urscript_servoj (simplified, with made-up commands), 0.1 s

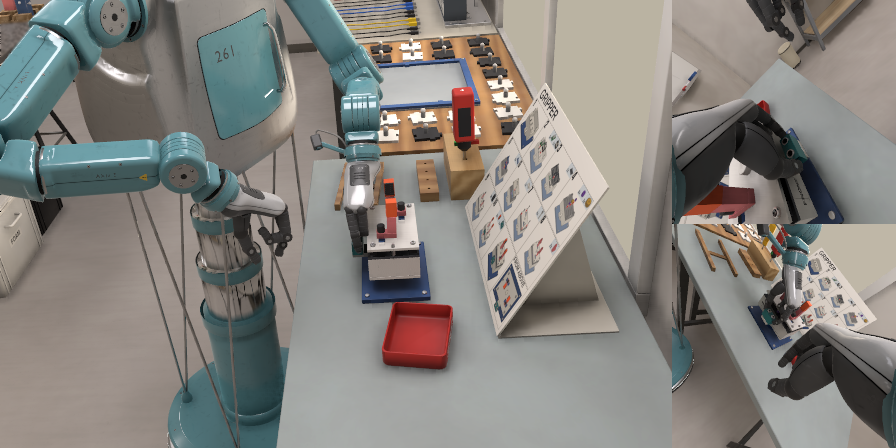R joints 3 69 -25 127 67 -48 -15, 330 -252 953, 0 0 -100, 58 82 0, 12, tips 15 28 124, 15 66 125, 6 44 74. L joints 32 11 -60 95 31 -64 1, 381 -59 882, -2 0 -100, -50 87 1, 24, tips 15 -20 125, 15 -72 125, 6 -45 63. Torso joints 412. Base. Camera 1004 -1034 1599, -49 71 -51, 85 52 -9
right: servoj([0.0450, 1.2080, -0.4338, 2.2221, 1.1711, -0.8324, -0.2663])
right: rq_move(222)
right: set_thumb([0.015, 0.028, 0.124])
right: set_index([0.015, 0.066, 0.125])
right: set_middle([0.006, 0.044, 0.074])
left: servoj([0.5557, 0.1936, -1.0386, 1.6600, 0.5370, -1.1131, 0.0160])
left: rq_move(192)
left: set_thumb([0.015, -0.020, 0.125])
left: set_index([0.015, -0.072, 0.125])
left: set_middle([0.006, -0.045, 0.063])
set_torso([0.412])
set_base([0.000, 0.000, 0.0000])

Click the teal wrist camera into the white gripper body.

right: servoj([0.0457, 1.2059, -0.4352, 2.2203, 1.1698, -0.8331, -0.2672])
right: set_middle([0.006, 0.044, 0.073])
left: servoj([0.5591, 0.1929, -1.0345, 1.6574, 0.5441, -1.1162, 0.0164])
left: rq_move(230)
left: set_thumb([0.015, -0.024, 0.124])
left: set_index([0.015, -0.067, 0.125])
set_base([0.000, 0.000, -0.0004])
